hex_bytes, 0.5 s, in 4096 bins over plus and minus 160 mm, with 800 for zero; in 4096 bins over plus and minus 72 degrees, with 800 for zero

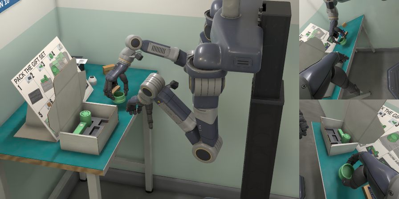R -161 991 1677, 11 98 -18, -89 1 -47, 46, tips 15 15 124, 24 76 125, 7 76 125, -10 41 58, -21 40 53. L -46 964 1448, 0 100 0, 45 0 -89, 96, tips 15 12 123, 21 -106 124, 4 -106 125, -13 -107 122, -28 -104 102. Base. Camera 1057, -1 52 85, 100 3 0

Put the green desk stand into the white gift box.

C68B8F4A48B98DE7D3ACA8008008008008008008008008007F58127E77FB80B7E9800800800800800800000800800800800800800800800800800800800800800800800800800
